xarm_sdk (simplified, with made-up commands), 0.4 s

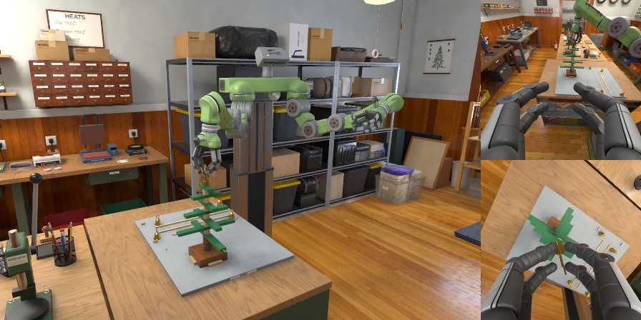R 522 -628 392, -4 -12 -99, -83 -55 10, 11, tips 18 -14 146, 18 14 147, -18 14 146, -18 -14 146. L 632 98 517, 2 -92 -39, -100 -3 0, 38, tips 18 27 147, 18 -27 147, -18 -27 147, -18 27 147. Base. Camera 1635 -1133 749, -83 49 -25, 51 86 0
right.set_servo_cartesian([521.7, -627.6, 391.8, 174.5, -4.3, -56.3])
right.set_gripper_position(77)
right.move_thumb(18.4, -13.7, 146.3)
right.move_index(18.4, 13.7, 146.6)
right.move_middle(-18.4, 13.7, 146.4)
right.move_ring(-18.4, -14.4, 146.2)
left.set_servo_cartesian([632.0, 97.7, 516.6, 179.7, -66.7, -88.2])
left.set_gripper_position(253)
left.move_thumb(18.4, 26.9, 146.6)
left.move_index(18.4, -26.7, 146.7)
left.move_middle(-18.4, -27.1, 146.5)
left.move_ring(-18.4, 27.1, 146.6)
base.move(0.0, 0.0, 0.0)

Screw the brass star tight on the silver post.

right.set_servo_cartesian([521.8, -624.6, 410.7, 172.8, -0.6, -22.1])
right.set_gripper_position(79)
right.move_thumb(18.4, -14.3, 146.1)
right.move_index(18.4, 13.6, 146.7)
right.move_middle(-18.4, 13.1, 146.0)
right.move_ring(-18.4, -14.3, 146.2)
left.set_servo_cartesian([631.8, 97.8, 516.7, 179.6, -66.8, -88.0])
left.set_gripper_position(254)
left.move_thumb(18.4, 26.4, 146.7)
left.move_index(18.4, -26.8, 146.6)
left.move_middle(-18.4, -27.2, 146.5)
left.move_ring(-18.4, 26.5, 146.6)
base.move(0.0, 0.1, 0.0)
